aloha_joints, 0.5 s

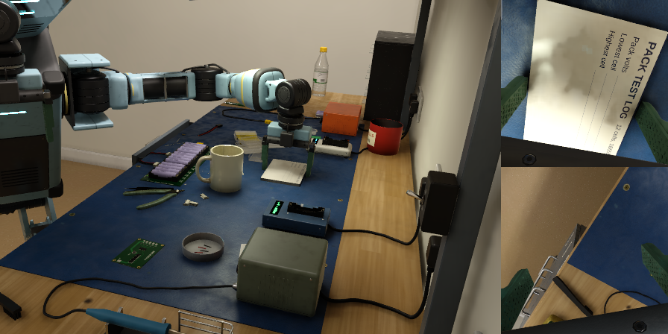R joints 150 6 -87 85 -61 98 -98, 430 42 199, 0 0 -100, 0 100 0, 110. L joints 121 94 -84 79 89 -96 -60, 367 695 15, 0 0 -100, 71 71 0, 110. Torso joints 356. Camera 1350 3 503, -80 47 -38, 49 87 6
[2.104, 1.638, -1.459, 1.375, 1.547, -1.683, -1.048, 1.00, 2.619, 0.098, -1.521, 1.487, -1.067, 1.703, -1.706, 1.00, 0.356]

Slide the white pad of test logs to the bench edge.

[2.100, 1.639, -1.461, 1.376, 1.549, -1.677, -1.047, 0.86, 2.618, 0.098, -1.521, 1.487, -1.067, 1.703, -1.706, 1.00, 0.356]
